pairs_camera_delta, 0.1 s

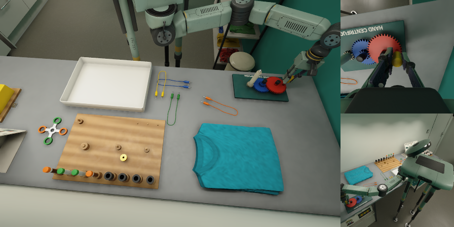R 599 -174 785, 1 44 90, 98 19 -11, 21. Base. Camera 720, 0 -44 -90

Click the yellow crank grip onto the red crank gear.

position x=-1 y=-5 z=-12 rotation rx=+0.2 ry=-0.3 rz=+0.1 grip=+14 | base forward=+0 left=+0 turn_left=+0.0
